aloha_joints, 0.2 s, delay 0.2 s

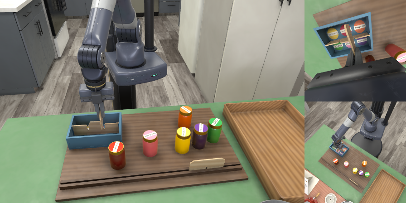R joints 31 41 86 0 53 -18, 460 -241 136, 0 0 -100, 22 97 0, 3. Torso joints 496. Base. Camera 1136 -314 662, -75 31 -58, 38 93 0
[0.542, 0.714, 1.505, 0.000, 0.917, -0.318, 0.03, 0.496, 0.000, 0.000, 0.000]

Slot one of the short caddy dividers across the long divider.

[0.544, 0.720, 1.536, -0.001, 0.878, -0.267, 0.00, 0.496, 0.000, 0.000, 0.000]
